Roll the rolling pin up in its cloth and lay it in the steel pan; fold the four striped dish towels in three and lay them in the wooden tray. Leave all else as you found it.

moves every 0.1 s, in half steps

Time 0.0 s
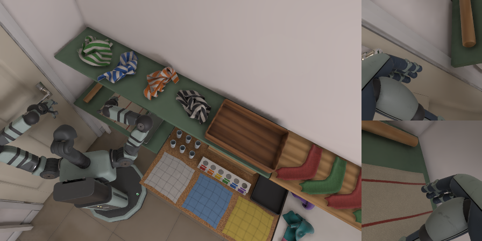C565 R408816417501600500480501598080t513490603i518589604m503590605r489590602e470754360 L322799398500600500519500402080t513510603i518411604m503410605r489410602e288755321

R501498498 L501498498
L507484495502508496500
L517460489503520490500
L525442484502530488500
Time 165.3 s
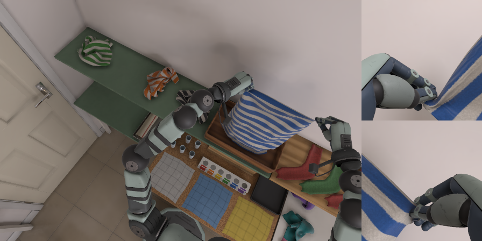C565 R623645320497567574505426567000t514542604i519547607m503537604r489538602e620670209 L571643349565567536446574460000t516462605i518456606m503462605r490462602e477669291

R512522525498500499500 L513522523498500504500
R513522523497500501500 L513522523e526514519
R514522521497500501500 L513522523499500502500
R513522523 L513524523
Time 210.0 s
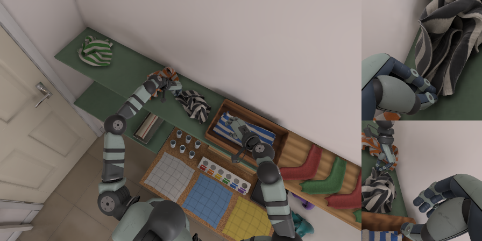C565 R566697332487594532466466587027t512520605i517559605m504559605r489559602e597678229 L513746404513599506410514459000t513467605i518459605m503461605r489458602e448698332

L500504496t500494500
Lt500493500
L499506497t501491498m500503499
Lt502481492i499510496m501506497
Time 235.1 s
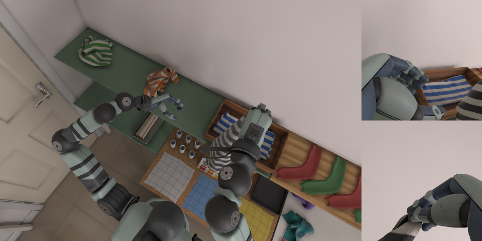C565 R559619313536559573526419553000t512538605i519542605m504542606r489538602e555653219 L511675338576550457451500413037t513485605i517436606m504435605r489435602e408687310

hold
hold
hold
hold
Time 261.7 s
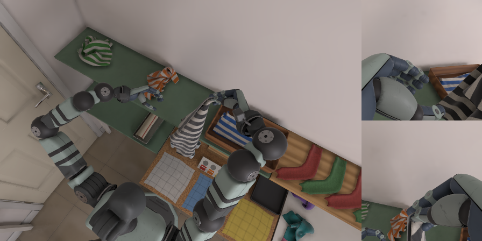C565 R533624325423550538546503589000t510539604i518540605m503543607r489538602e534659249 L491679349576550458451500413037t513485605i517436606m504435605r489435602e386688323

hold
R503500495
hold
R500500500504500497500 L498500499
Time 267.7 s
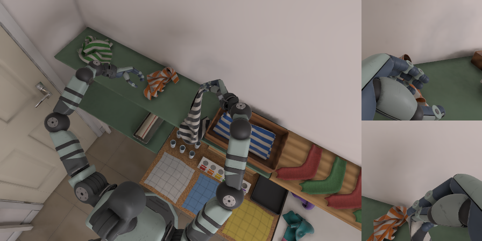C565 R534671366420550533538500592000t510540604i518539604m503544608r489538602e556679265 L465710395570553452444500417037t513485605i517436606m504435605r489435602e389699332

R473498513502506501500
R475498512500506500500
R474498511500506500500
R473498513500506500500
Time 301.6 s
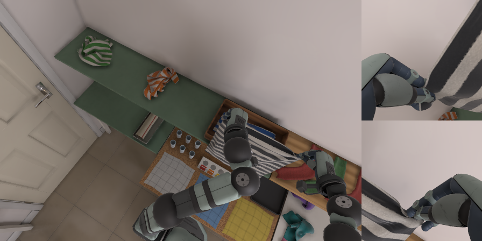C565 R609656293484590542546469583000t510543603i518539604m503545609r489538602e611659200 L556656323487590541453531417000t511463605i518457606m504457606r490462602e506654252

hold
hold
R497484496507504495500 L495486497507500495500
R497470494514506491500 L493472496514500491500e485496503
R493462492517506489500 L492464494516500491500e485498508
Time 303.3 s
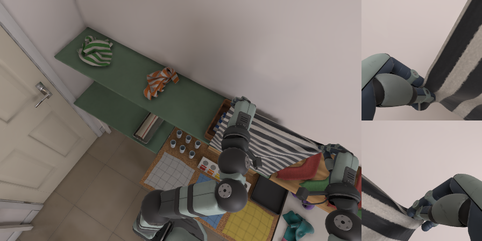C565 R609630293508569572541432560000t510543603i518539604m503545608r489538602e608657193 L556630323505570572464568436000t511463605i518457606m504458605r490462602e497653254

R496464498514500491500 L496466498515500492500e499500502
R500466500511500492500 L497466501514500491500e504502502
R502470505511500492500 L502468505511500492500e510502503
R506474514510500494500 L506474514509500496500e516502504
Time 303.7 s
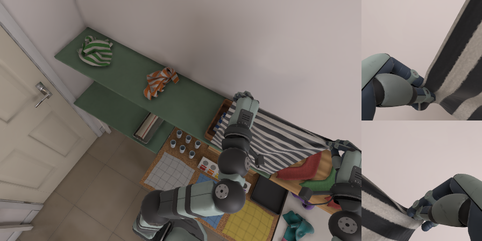C565 R609623293512562578537424554000t510543603i518539604m503545608r489538602e607657193 L556623323508562578468576443000t511463605i518457606m504458605r490462602e498653254

R512478520507502495500 L511478522509500496500e521504507
R515480524507502495500 L512480525508500498500e525506509
R512480525507500495500 L512480525506500497500e529506509
R512486525506500497500 L512486525506500497500e527508512
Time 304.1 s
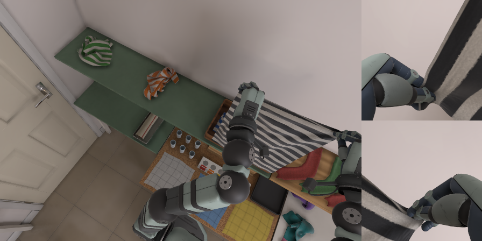C565 R613619299514557581534420550000t510543603i518539604m503545608r489538602e606657197 L559619329510558581470579447000t511463605i518457606m504458605r490462602e503654255

R512494525504500497500 L514494525506500497500e524508515
R513498527504500497500 L513500527e521510516
R514500528504500497500 L512500529504500497500
R514504528504500497500 L514504528504500497500
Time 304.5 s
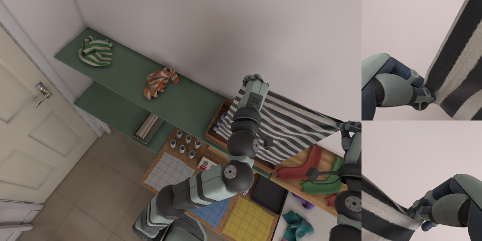C565 R616618305515555582533419548000t510543603i518539604m503545608r489538602e606657202 L562618335511555583471581449000t511463605i518457606m504458605r490462602e508656258

R514508528 L513508527
R514512525 L514512525
R513514523 L510516524
R506522514499500502500 L506522514500500500500
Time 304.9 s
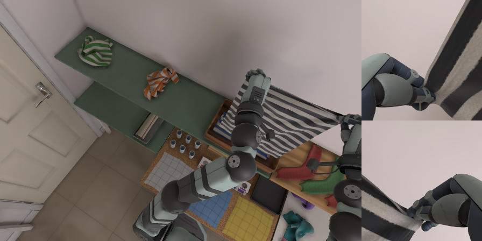C565 R619620310515554583532418548000t510543603i518539604m503545608r489538602e608659206 L566620340511555583472582450000t511463605i518457606m504458605r490462602e510658261

R502530505 L500530504497500501500
R496532498496500503500 L496532500496500503500
R497530496496500503500 L496530498496500503500
R498518499 L498520499
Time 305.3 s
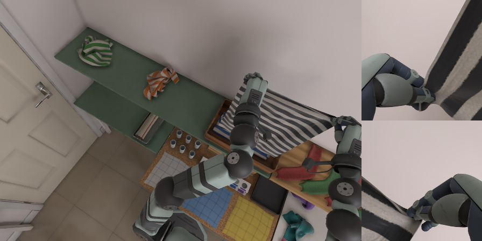C565 R620628312514556582534420549000t510543603i518539604m503545608r489538602e612660204 L566628342510557582471580448000t511463605i518457606m504458605r490462602e505657263

R500506500
hold
hold
L496498495
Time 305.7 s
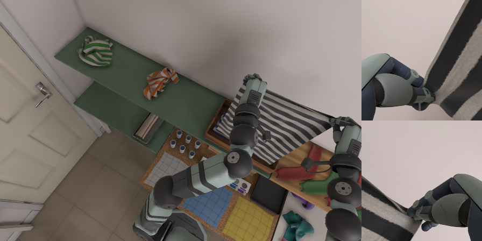C565 R620629312514556581534420549000t510543603i518539604m503545608r489538602e612661204 L567629343510557582471580448000t511463605i518457606m504458605r490462602e505657264

hold
hold
hold
hold
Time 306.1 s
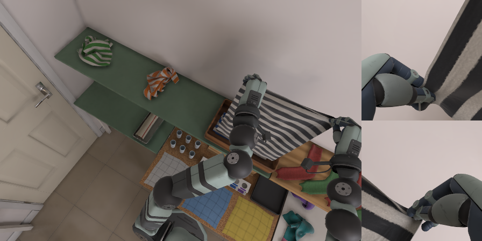C565 R620629312514556581534420549000t510543603i518539604m503545608r489538602e612661204 L566629342510557582471580448000t511463605i518457606m504458605r490462602e505657264

hold
hold
hold
hold
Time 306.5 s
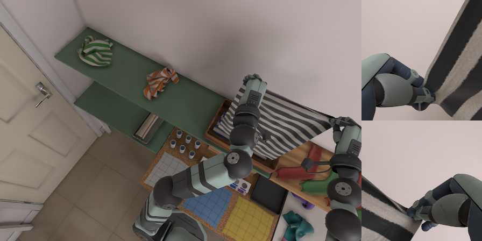C565 R620629312514556581534420550000t510543603i518539604m503545608r489538602e612661204 L567629342510557582471580448000t511463605i518457606m504458605r490462602e505657264

hold
hold
hold
hold
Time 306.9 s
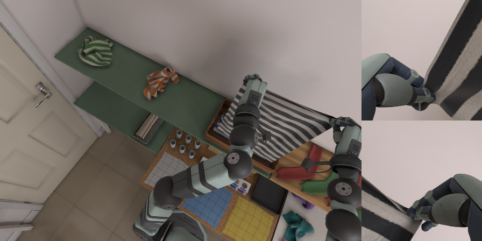C565 R620629312514556581534420550000t510543603i518539604m503545608r489538602e612661204 L567629342510557582471580448000t511463605i518457606m504458605r490462602e505657264

hold
hold
hold
hold
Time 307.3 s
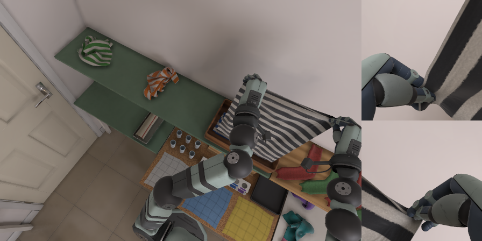C565 R620629312514556581534420550000t510543603i518539604m502545608r489538602e612661204 L567629342510557582471580448000t511463605i518457606m504458605r490462602e505657264

hold
hold
hold
hold
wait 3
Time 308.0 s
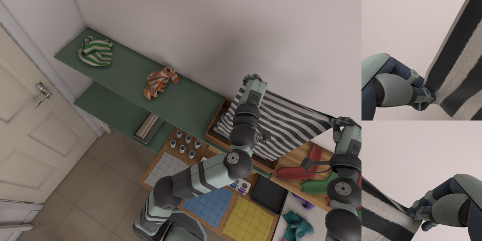C565 R620629312514556581534420550000t510543603i518539604m502545609r489538602e612661204 L566629342510557582471580448000t511463605i518457606m504458605r490462602e505657264

hold
hold
hold
hold
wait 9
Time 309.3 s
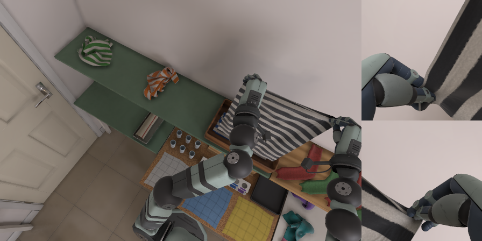C565 R620629312514556581534420549000t510543603i518539604m502546609r489538602e612661204 L566629342510557582471580448000t511463605i518457606m504458605r490462602e505657264

hold
hold
hold
hold
hold
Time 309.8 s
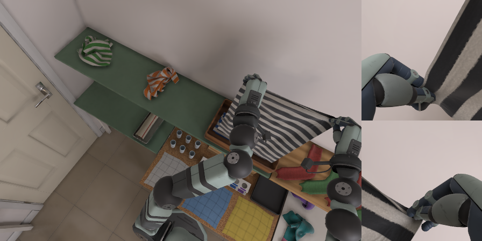C565 R620629312514556581534420549000t510543603i518539604m502546609r489538602e612661204 L566629342510557582471580448000t511463605i518457606m504458605r490462602e505657264

R495512493497500501500 L495512493497500501500
R491524488496500503500 L492524489
R492530489496500503500 L491530488496500503500
R495530493496500503500e519510499 L492530494496500503500
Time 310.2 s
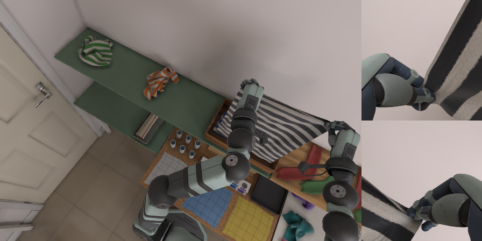C565 R619634311513558580535422551000t510543603i518539604m502546609r489538602e615661202 L566634341509559580469578446000t511463605i518457606m504458605r490462602e501656264

R498530499494500503500e515510506 L497530501495500502500
R504526509 L504528509495500502500
R508522518 L509524516496500503500
R511518522497500501500 L511518522
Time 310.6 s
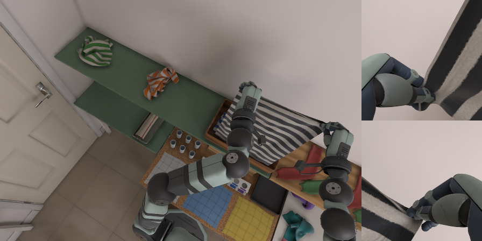C565 R621639313512561579536423553000t510543603i518539604m502546609r489538602e617663203 L567640343508562578468576444000t511463605i518457606m504458605r490462602e500657266

R511518522 L510516524
R511516522 L510516524499500502500
R511514522499502502500 L510516524
R511514522 L511516522498500499500
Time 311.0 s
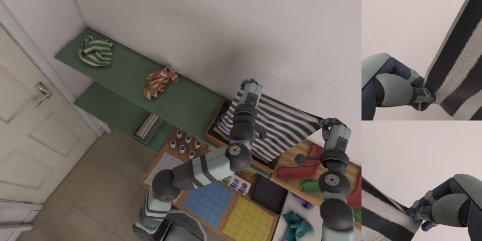C565 R624643319512562578537425554000t510543603i518539604m502546609r489538602e618664206 L570643349508562578468576443000t511463605i518457606m504458605r490462602e503659269

R510516524 L510516524498500499500
R512516525 L510516524
R513516523497500501500 L510516524499500502500
R511516522 L511516522
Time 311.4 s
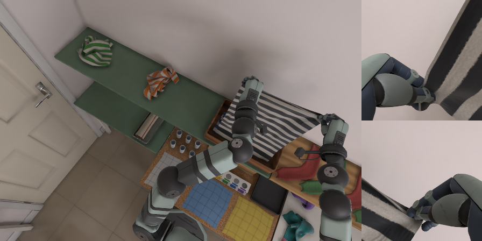C565 R627647324512563577538426555000t510543603i518539604m502546609r489538602e618666210 L573647354508563577467575442000t511463605i518457606m504458605r490462602e507661272

R511518522 L511518522
R512518520 L509520521500500500500
R510520519 L509520521
R509520521 L510520519
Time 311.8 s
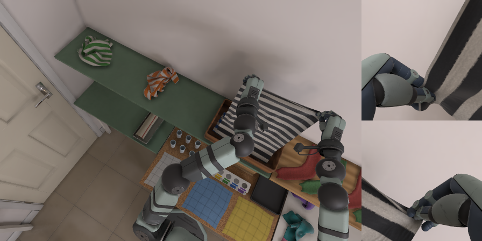C565 R630651329511563577538426555000t510543603i518539604m502546609r489538602e619668214 L576651359507563577467574442000t511463605i518457606m504458605r490462602e510663274

R509520521499500502500 L508522518
R510522519 L507522520498500499500
R508522518 L507522520
R510522519 L508522518499500502500
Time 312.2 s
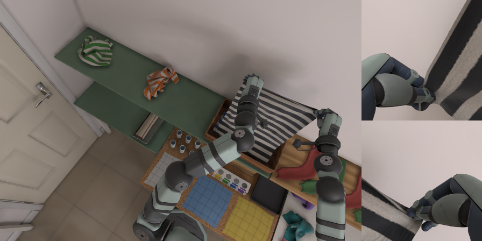C565 R632656334511563577538426556000t510543603i518539604m502546609r489538602e620670217 L578656364508564576467574441000t511463605i518457606m504458605r490462602e512666277

R510520519 L510522519
R510522519 L510522519
R510520519 L507522520
R510522519497500501500 L507522520
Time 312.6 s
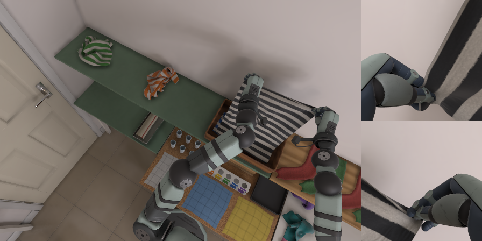C565 R635661338511564576538426556000t510543603i518539604m502546609r489538602e620673221 L581661368507564576467574441000t511463605i518457606m504458605r490462602e515669279

R508522518 L507522517497500501500
R506522514496500503500 L506524514496500503500
R504526509493500505500 L504526509494500503500
R503528504489500508500 L500530504488500505500
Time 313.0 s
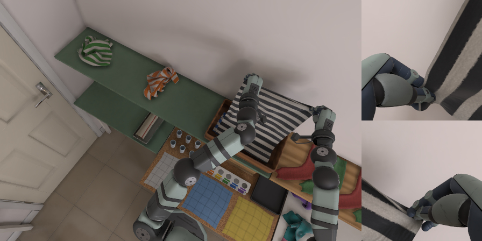C565 R637666342509566574540429558000t510543603i518539604m502546609r489538602e620674224 L583666372506567574466571439000t511463605i518457606m504458605r490462602e519672281

R501532503488500509500 L499532502485500508500
R500530500486500509500 L497532501486500509500
R497530496485500508500 L496528495486502509500
R494526490485498508500 L491528491483502507500
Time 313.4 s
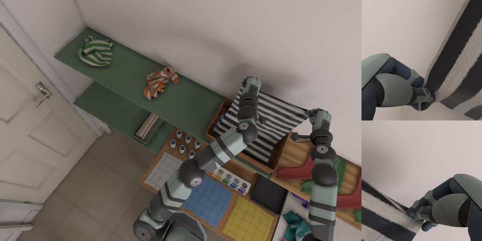C565 R637674342504575566544439566000t510543603i518539604m502546609r489538602e619675227 L583673372502575566461561431000t511463605i518457606m504457606r490462602e523675281

R488522484483496507500 L486524483481500506500
R486520479483494507500 L485522478483500507500
R485520476481492506500 L485522474483502507500
R485520476480492507500 L482522474481502506500e513510500
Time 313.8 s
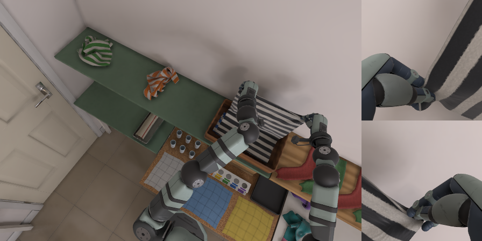C565 R635678338497583556543451575000t510543603i518539604m502546609r489538602e618674226 L581678368498583555458550424000t511463605i518457606m504457606r490462602e525676280

R485520478480492507500 L481522476481502506500e522514498
R485522478480494507500 L483526477480502507500e518512496
R486522479481494506500 L485524476482502508500e512506495
R487522477481492506500 L484522475481502506500e509504496
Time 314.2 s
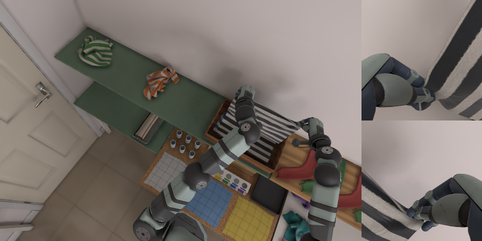C565 R632683333490590543541464584000t510543603i518539604m502546609r489538602e616673227 L579683364494590543454536419000t511463605i518457606m504457606r490462602e528677279

R485522476481492506500 L484522475481502506500e501500498
R485522478482490504500 L483524477481504506500e490492501
R485520478484486500500e492506514 L480524478484508505500e471482507
R485520478484484500500 L480524478485512503500e458478511
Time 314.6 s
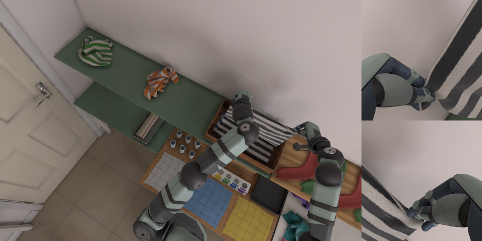C565 R630687329486593532536474590000t510543603i518538604m502546609r489538602e615673228 L576687359492594533450525417000t511463605i518457606m504457606r490462602e525675279

R483522477483482498500 L481522476485514503500e458480511
R483522477484482496500 L482522474483514502500e465488511
R485522476484482496500 L482522474483516502500
R485522476483482498500 L484522475483516502500
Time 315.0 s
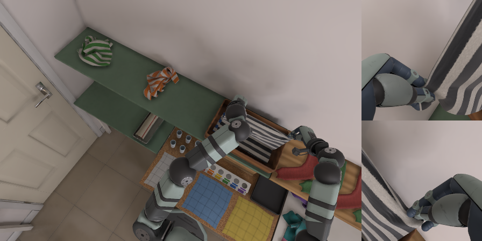C565 R627693324484597517522486597000t510543603i518538604m502546609r489538602e613673229 L573693354493598521440513421000t511463605i518457606m504456606r490462602e515670281

R485522476483482498500 L485522478485514503500
R485520478486484497500 L486520479485512503500
R491512484490490497500 L490512485490508501500
R496506491496496500500 L494504490
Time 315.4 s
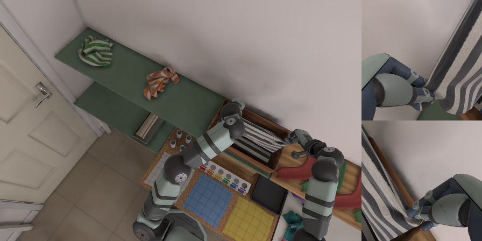C565 R625696321484598507513495599000t510543603i518538604m502546609r489538602e611673230 L571696351493599513434505425000t511463605i518457606m504456606r490462602e511670283

hold
hold
hold
hold
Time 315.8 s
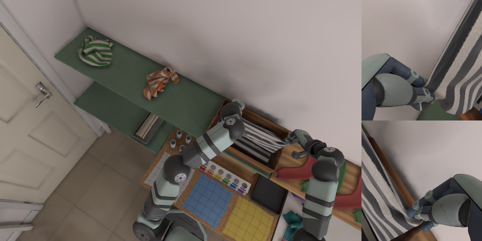C565 R625696321483598507513495599000t510543603i518538604m502546609r489538602e611673230 L571696350493599513434505425000t511463605i518457606m504456606r490462602e511670283

R498500495 L496502498
hold
R498500495
L497500496
hold
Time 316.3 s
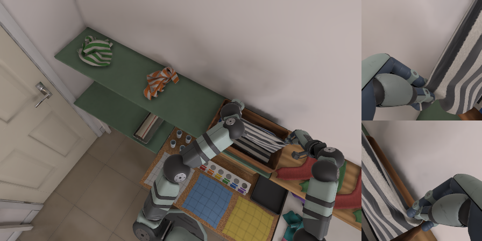C565 R625696320483598507513495599000t510543603i518538604m502546609r489538602e612673230 L571697351493599513434506425000t511463605i518457606m504456606r490462602e510670283

hold
hold
hold
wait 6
R496512491500504500500 L495512493500498500500
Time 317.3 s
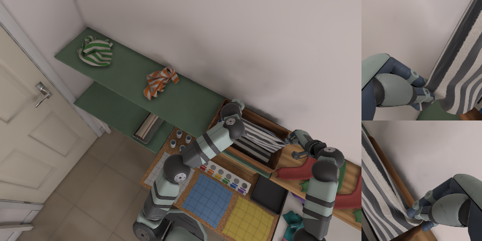C565 R625696321483598507513495599000t510543603i518538604m502546609r489538602e612673230 L571697351493599513434505425000t511463605i518457606m504456606r490462602e510670283

R493522487500510500500 L492522489500494500500
R492526485503512499500 L491526486501492498500
R491526484503512499500 L491526486501490498500
R492526485501512498500 L491526486501490498500
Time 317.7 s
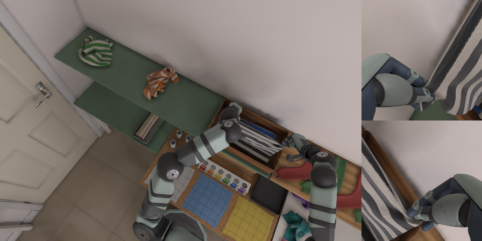C565 R624702318484598510520494598000t510543603i518538604m502546609r489538602e619673224 L570702349493599513439506421000t511463605i518457606m504456606r490462602e505669285

R493526487501510498500 L492526489503492499500
R497526494503510499500 L496526495503492499500
R498524499504508500500 L500524500504492497500
R503524506504508500500 L503526506504492497500
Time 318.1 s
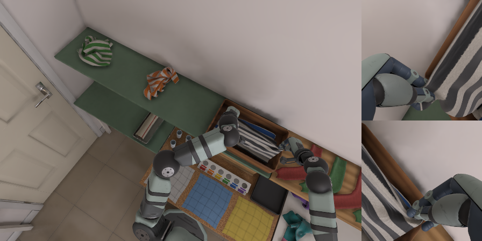C565 R623707317486598512526492596000t510543603i518538604m502546609r489538602e624675220 L569707348493599515443508418000t511463605i518457606m504456606r490462602e502670287

R506524510505508498500 L503524511504492497500e507518517
R505524512505506498500 L505524512505490496500
R505524512505506498500 L505524512505490496500
R506522510505506498500 L505522512505494498500
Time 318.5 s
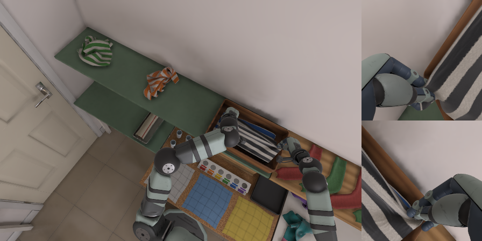C565 R625713320487598517531488594000t510543603i518538604m502546609r489538602e626678221 L571713351495598517450512414000t511463605i518457606m504456606r490462602e503673290

R508522511 L507522513505496498500
R509520514503504499500 L507522513
R509520516 L508522515
R508520515501502498500 L507520517
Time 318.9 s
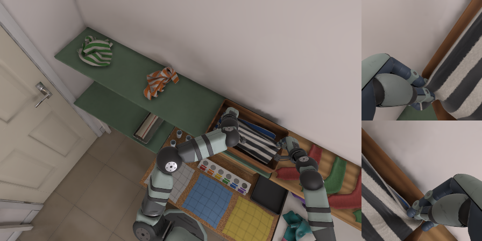C565 R627717324488598519534486593000t510543603i518538604m502546609r489538602e627680223 L573718354495598519451515414000t511463605i518457606m504456606r490462602e504675292

R508520515501502498500 L507520517
R508520515 L508520515
R508520515503502499500 L508520515503500499500
R509520514503504499500 L508520515
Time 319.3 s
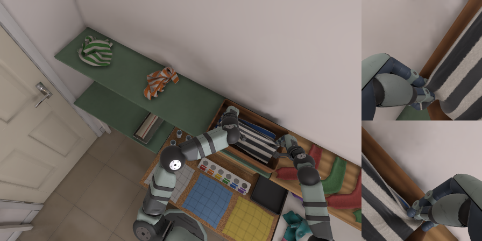C565 R629722328489597520535485593000t510543603i518539604m502546609r489538602e627682226 L575722358495598520451515414000t511463605i518457606m504456606r490462602e507678294

R509520514 L506520514501500498500
R508520515498504499500 L506518514499500497500
R508520515 L507520517496500498500
R508520515497504496500 L507520517496500498500
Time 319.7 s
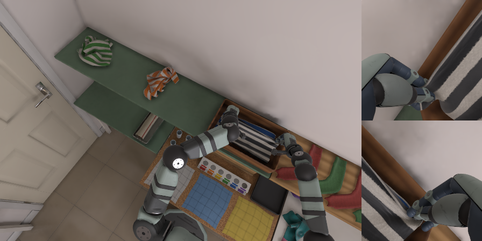C565 R631726331490598520537485592000t510543603i518539604m502546609r489538602e626685229 L577726361496598520452515414000t511463605i518457606m504456606r490462602e510681295

R509520516497504496500 L508522515
R508520515497504496500 L506520514499500497500
R509520514 L506520514497500496500
R508518515496502498500 L505520516495500497500
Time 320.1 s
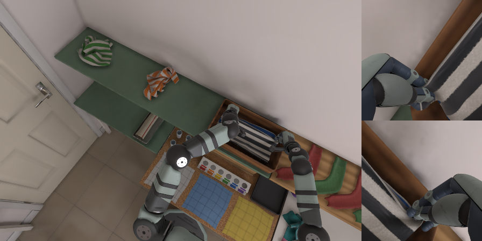C565 R633730335493598518539486591000t509543603i518539604m502546609r489538602e624687234 L579731365497598518452514414000t511463605i518457606m504456606r490462602e512685297

R508520515495502497500 L508520515495500497500
R508520515495502497500 L509520516495500497500
R508518515495500497500 L505518516494502499500
R505510507 L502510508
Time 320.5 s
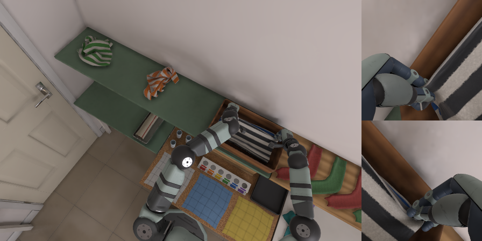C565 R635735339494599514539489591000t509543603i518539604m502546609r489538602e619690240 L582736370499599513451511413000t511463605i518457606m504456606r490462602e517690298

hold
R498498495
hold
hold
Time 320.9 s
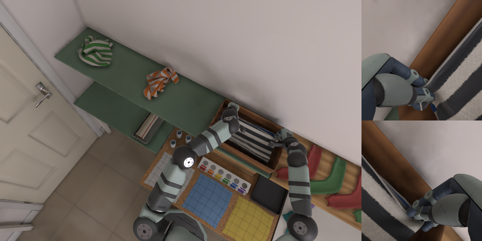C565 R635736340495599514539490592000t510543603i518539604m502546609r489538602e619691241 L582736370499599513451510414000t511463605i518457606m504456606r490462602e518690298

hold
hold
R500502500497502501500t507527485i497483491m502484491 L498502499497498501500t506466482i497520490
R500502500t505515493i498492496m501492494r499506501 L500504500t504479490i498511495m500504496r499494500
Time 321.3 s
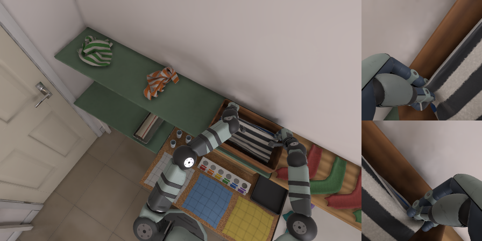C565 R635736340494599513539490591000t509543603i518539604m502546609r489538602e618691242 L582736370498599512451510413000t511463605i518457606m504456606r490462602e519691298

Rt504492500i500508501m501505497r499514501 Lt502502498i499493500m499493498r499486500
Rt504480501i501516501m501510497r500518501 Lt501517499i499488499m499487499r499481500
R497498496500500500500t505477501i501519501m502512497r501512499 Lt502519500i501484500m499486500r500485500
Rt505474501i501521500m501510498r501508499 Lt501517500i501487499
